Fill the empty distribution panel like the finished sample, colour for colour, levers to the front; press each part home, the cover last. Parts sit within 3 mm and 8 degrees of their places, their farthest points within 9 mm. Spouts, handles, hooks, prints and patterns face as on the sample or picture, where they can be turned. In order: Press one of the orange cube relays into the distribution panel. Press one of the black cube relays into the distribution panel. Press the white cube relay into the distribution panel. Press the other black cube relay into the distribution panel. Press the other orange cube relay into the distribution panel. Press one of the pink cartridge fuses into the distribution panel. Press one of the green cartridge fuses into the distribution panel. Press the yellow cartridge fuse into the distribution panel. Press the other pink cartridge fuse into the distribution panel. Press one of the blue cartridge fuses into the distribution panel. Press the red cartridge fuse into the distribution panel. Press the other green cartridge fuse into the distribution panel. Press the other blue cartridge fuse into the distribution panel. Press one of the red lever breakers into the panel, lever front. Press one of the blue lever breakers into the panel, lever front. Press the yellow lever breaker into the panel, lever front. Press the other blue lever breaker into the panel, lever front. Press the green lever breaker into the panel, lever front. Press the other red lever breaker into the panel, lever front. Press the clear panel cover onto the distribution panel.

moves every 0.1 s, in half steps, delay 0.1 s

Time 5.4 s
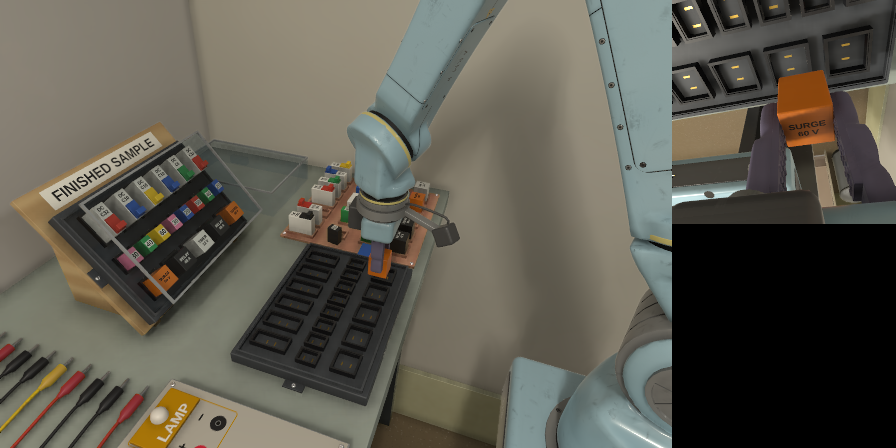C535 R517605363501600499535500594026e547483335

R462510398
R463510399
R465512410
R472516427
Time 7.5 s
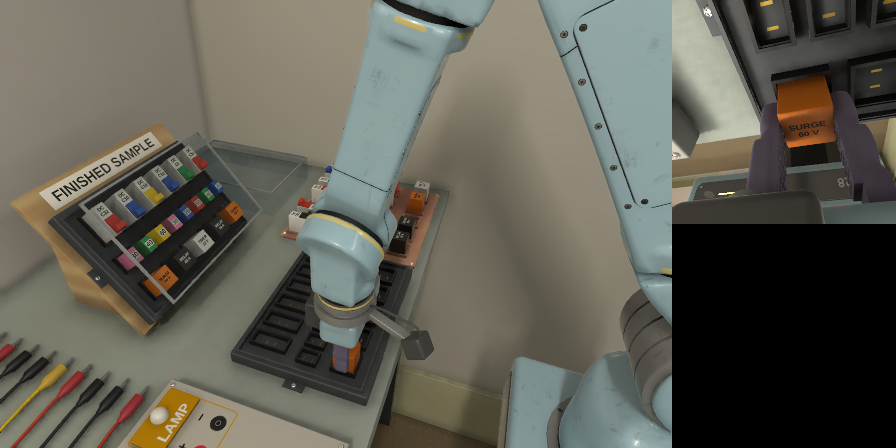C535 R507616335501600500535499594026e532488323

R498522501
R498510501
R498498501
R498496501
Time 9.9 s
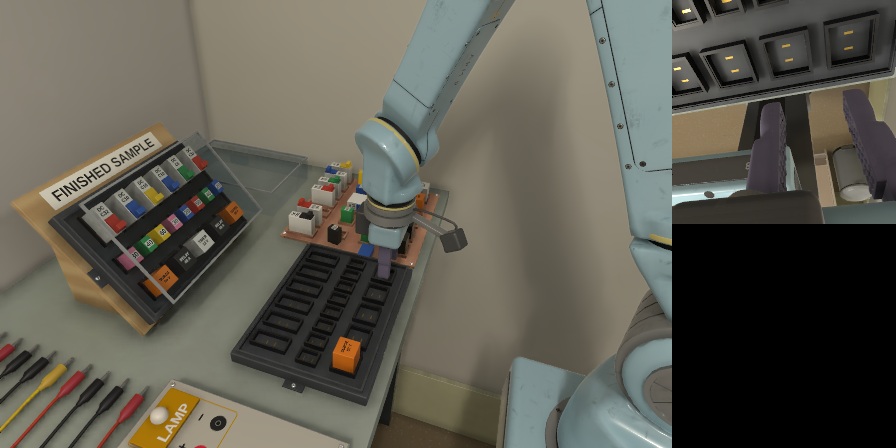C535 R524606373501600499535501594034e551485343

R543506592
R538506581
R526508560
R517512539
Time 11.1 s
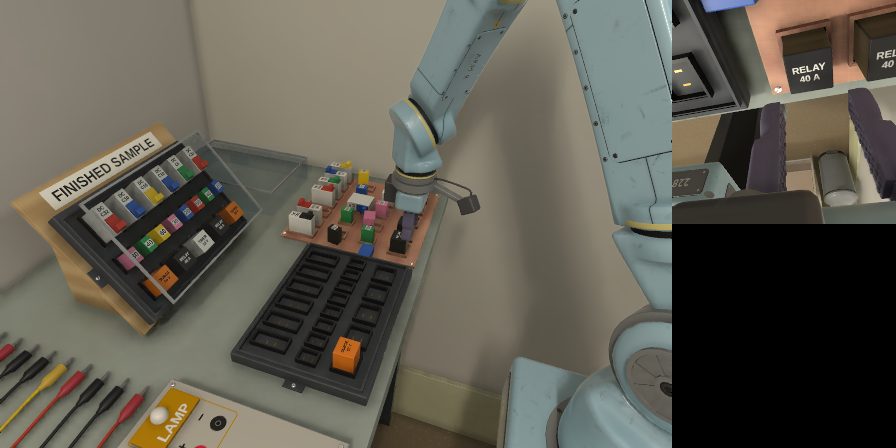C535 R532614397500600499535501594037e552493359

R491534511
R497520507
hold
hold
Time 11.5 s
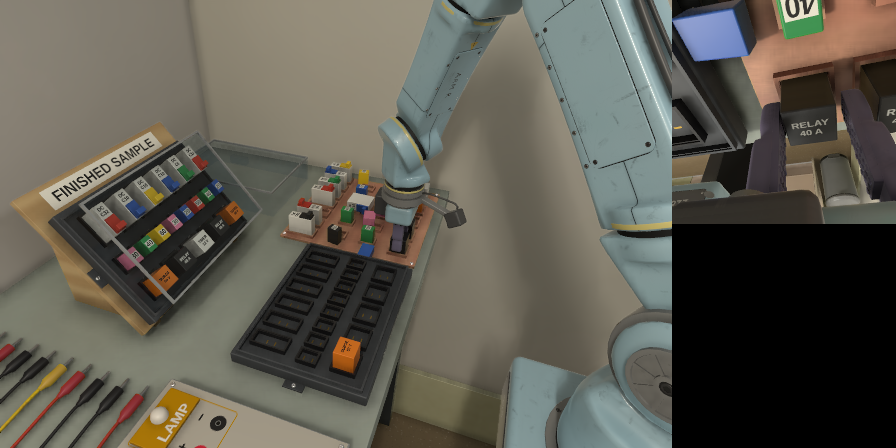C535 R531619399500600499535501594033e549496363

R500498500502500499485
R500500500
R500500500500500500500
hold
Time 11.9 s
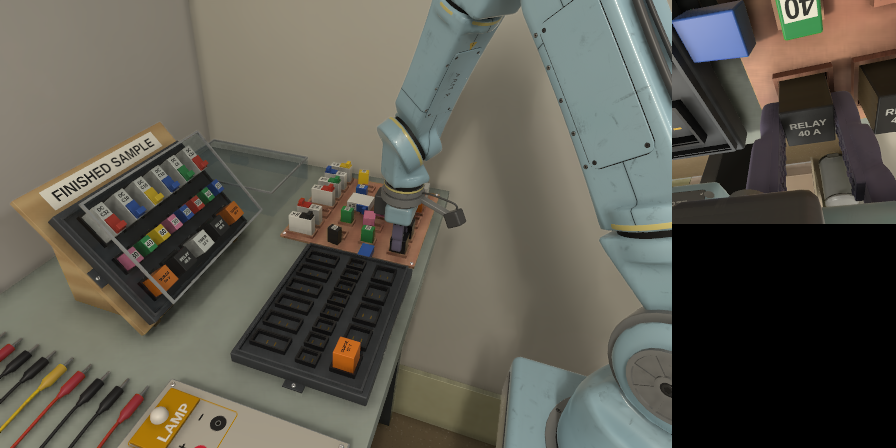C535 R531618399501600500535500594027e549496363

hold
hold
R499498498
R499486498
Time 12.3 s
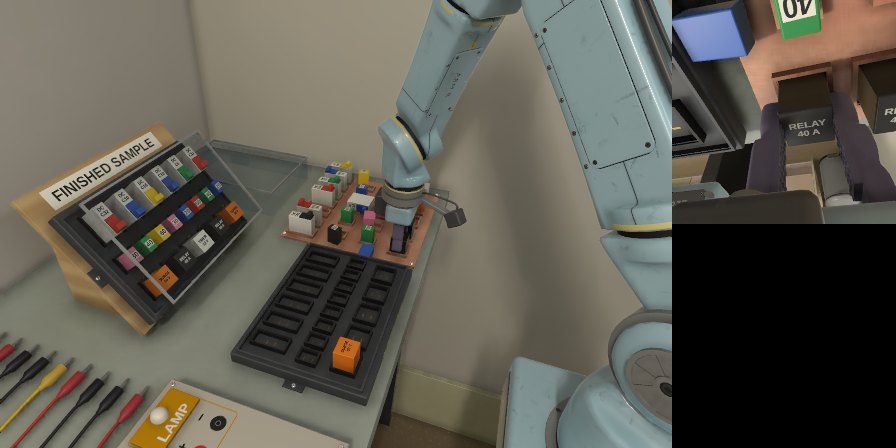C535 R531618399501600500535500594026e549496363

R498472494
R491466472
R482472449
R472480427
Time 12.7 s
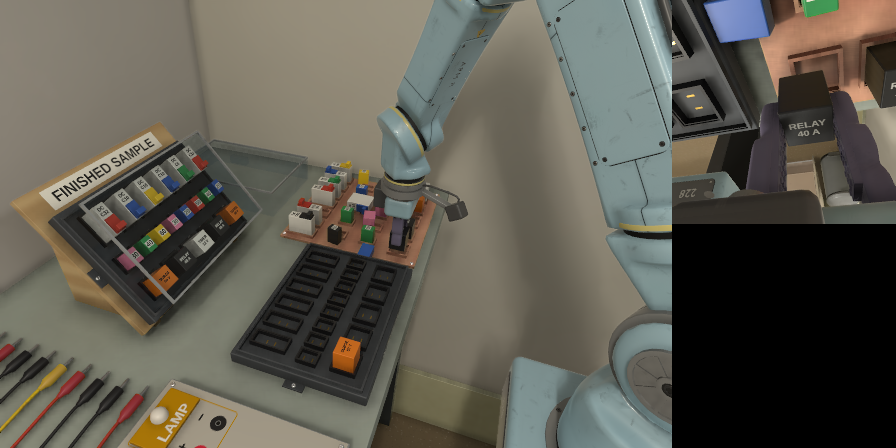C535 R529612393501600500535500594026e550491356

R467486416
R467490412
R466492407
R466494407
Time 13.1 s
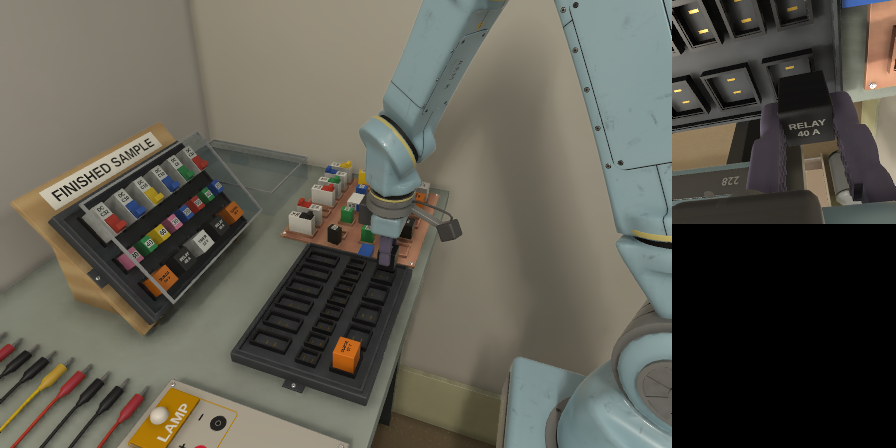C535 R521610374501600500536500593026e546487344

R466494407
R467494409
R468496413498498501500
R472502427
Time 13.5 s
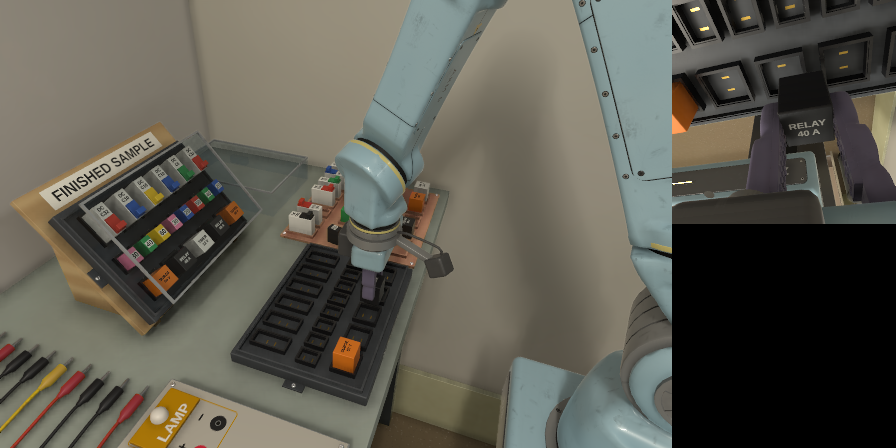C535 R514609355500600500535500594026e543484332

R478506440
R486510461
R494514480
R497512492
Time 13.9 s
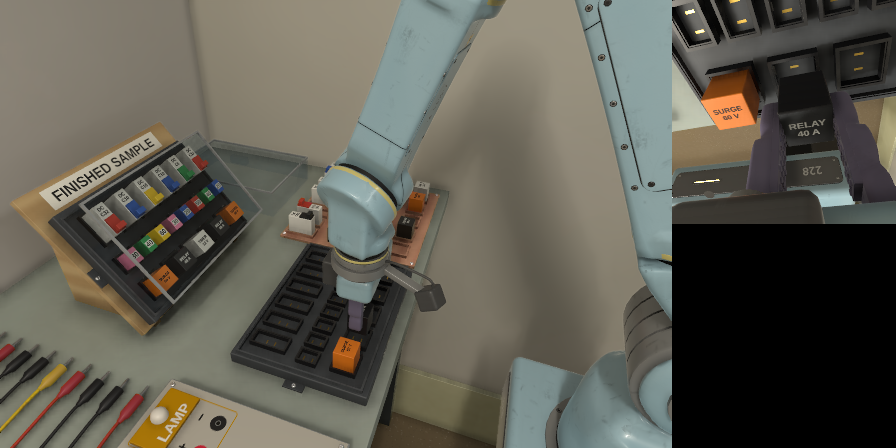C535 R511611346500600499535500594026e540485328

hold
hold
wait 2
R498502501
R497506502
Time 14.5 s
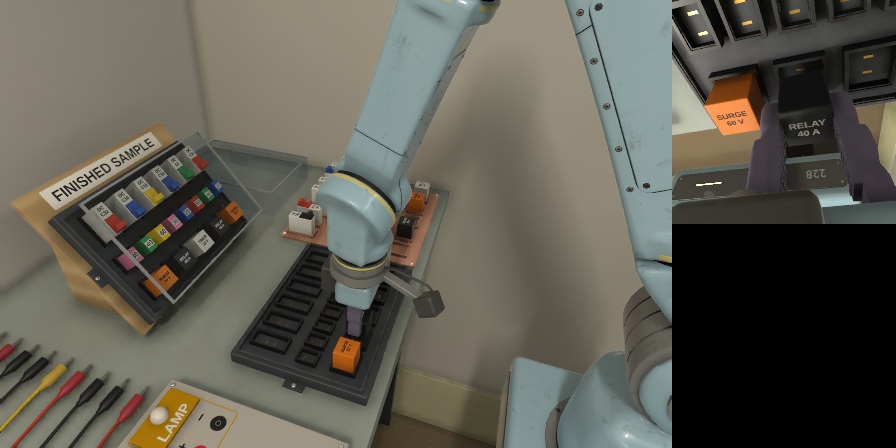C535 R511611345500600499535500594026e539485329

R498510501
R500512500
R500516500
R500518500
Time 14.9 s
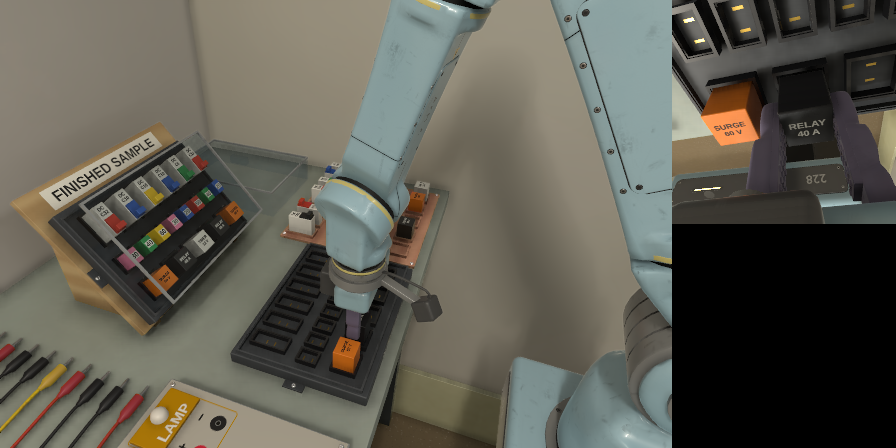C535 R511614346500600499535500594026e537487330

R500524500
R500534500499500498500
R498536501499500498490
R498534501
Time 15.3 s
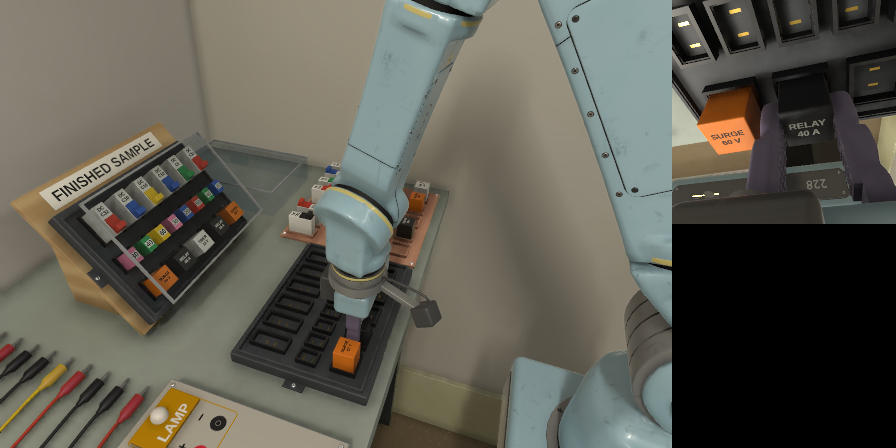C535 R511615346501600501535499594026e534488330

R498528501
R497520499
R499508498
R499496498
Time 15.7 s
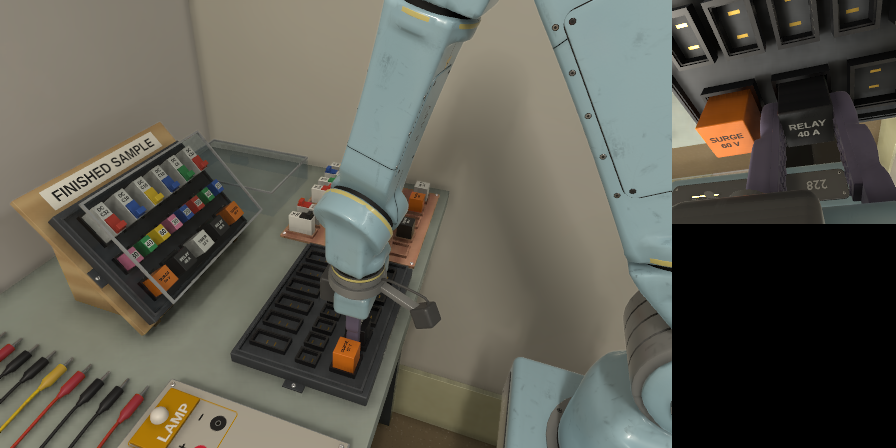C535 R511615346501600500535499594026e535488330

R499494498
hold
hold
R499494498497500499510
R499494498497500499505
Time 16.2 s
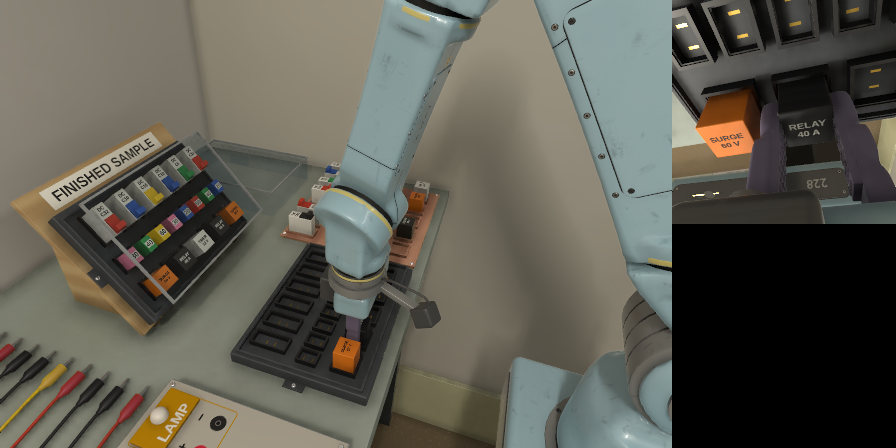C535 R511615346501600500535500594026e535488330

hold
hold
R500496500
R499490498
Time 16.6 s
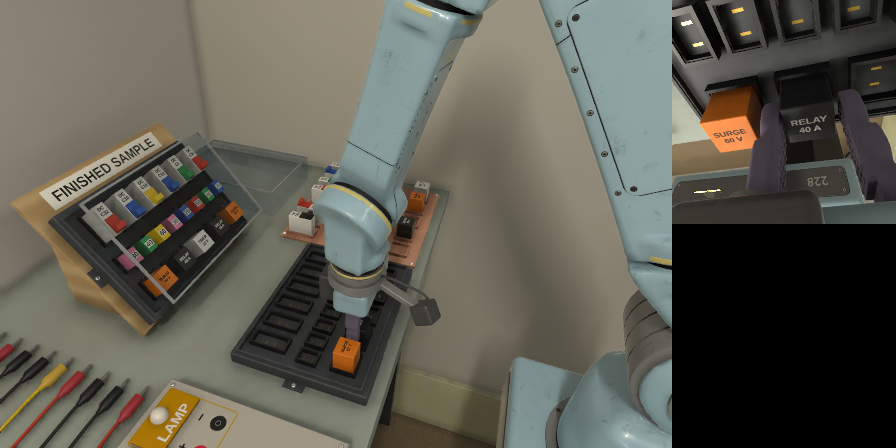C535 R511614345501600499535501594031e536487330

R498478497
R499466498
R506462515500506500500
R514468541500518500500
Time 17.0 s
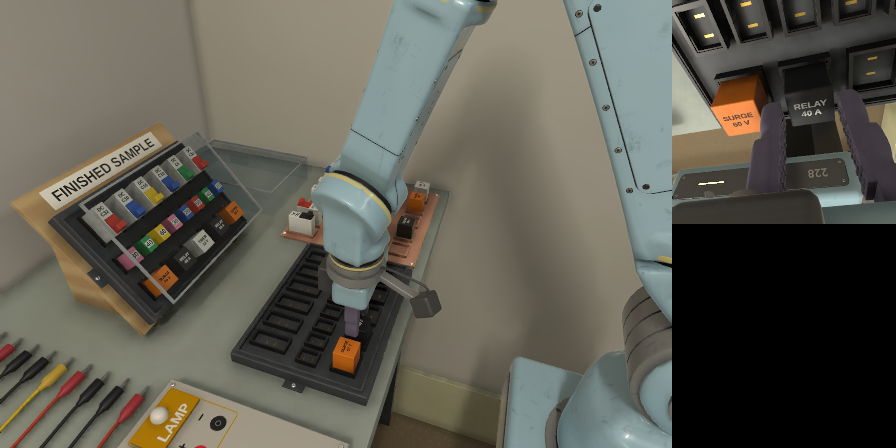C535 R510609345501600499535501594031e542483327

R521480563500528500500
R526492577500534500500
R527500583500536500500
R526502589500540500500
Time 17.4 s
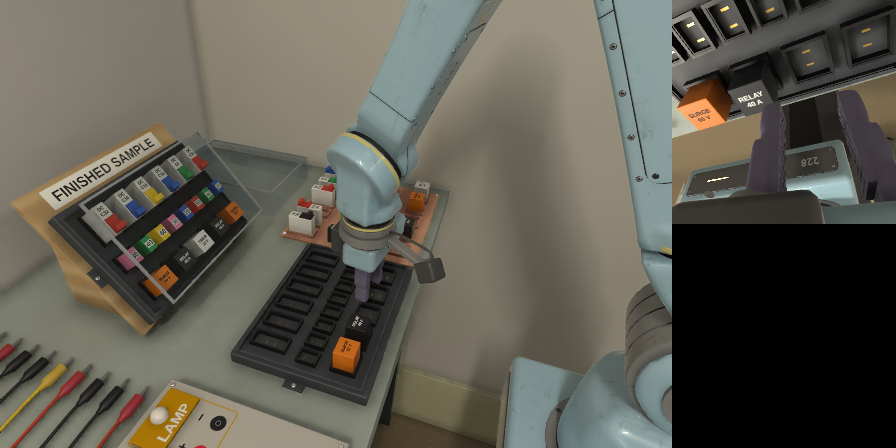C535 R515605359501600499555501584031e545483333

R527504586502540499500e492514534
R528504585502538499500e492516534
R528504587500538500500e493516539
R529502589500540500500e495518542
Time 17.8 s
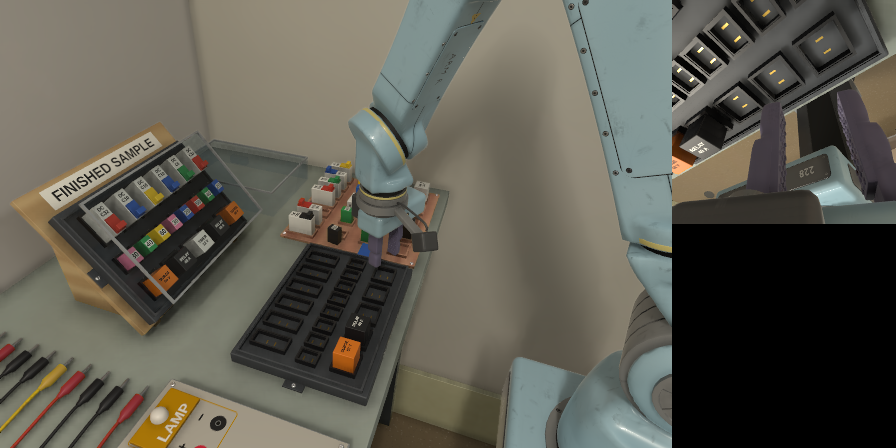C535 R521606378501600499577500564031e544487341

R528502587502540499500
R527502586502538499500
R527502586500538500503
R527502586500540500503
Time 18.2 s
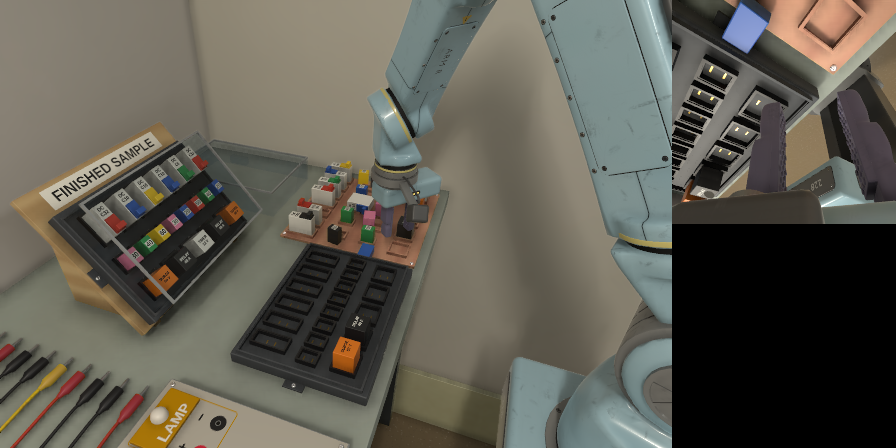C535 R527606397501600499592499539031e543492351

R528502587500540500500
R528502587500538500500
R527504586501538502500
R528502585503538501500
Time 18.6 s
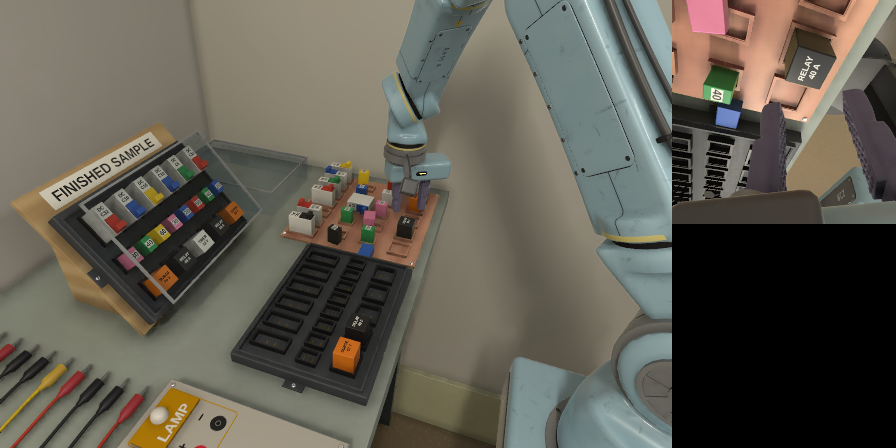C535 R533607416501600499599499511034e542498361

R527502586502540499500
R527502586500540500503
R524504578500534500500
R523506569500530500500
